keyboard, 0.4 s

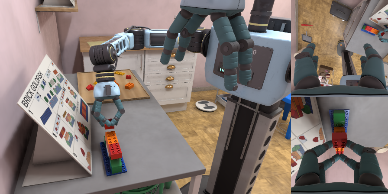R -100 391 583, 13 90 -41, 95 0 31, 25, tips 19 -20 130, 19 21 131, -19 6 126, -19 -5 126. L 95 105 330, 0 100 0, -61 0 79, 112, tips 19 66 131, 19 -66 131, -19 -66 131, -19 66 131. Base. Camera 511, 2 45 89, 100 -4 0

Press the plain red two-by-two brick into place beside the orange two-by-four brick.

R> a1 f18 i1 q1 l1 x15
